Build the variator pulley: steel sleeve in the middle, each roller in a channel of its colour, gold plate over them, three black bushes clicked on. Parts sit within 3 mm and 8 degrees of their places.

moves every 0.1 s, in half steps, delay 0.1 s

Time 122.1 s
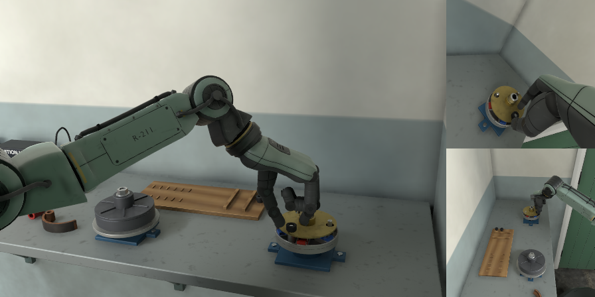C520 R523598433506600500600494498012t520535649i521578650m508554587r486548579e419557382

R493444535498472501500m500499502
R490458563498454501500
R490478581498438501500
R492500587498430501500
R493514584498428501500
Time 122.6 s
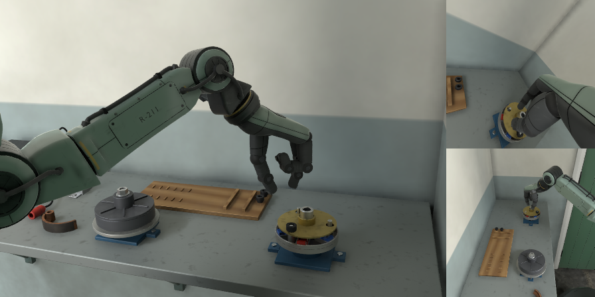C520 R520589451506600500589494544011t520535649i521578650m508553589r486548580e424556386

R494520578498426501500
R494522572500428500500
R494526570500428500500
R494528572500426500500
R493528576500426500500
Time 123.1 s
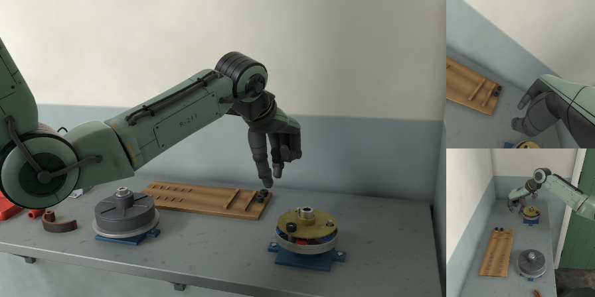C520 R518595469506600501546496589011t520535649i521578650m508553589r486548580e433554392

R494526578499430498500
R495526574501438498500
R493524568502444499500
R494522564500454500500
R494520557500464500500
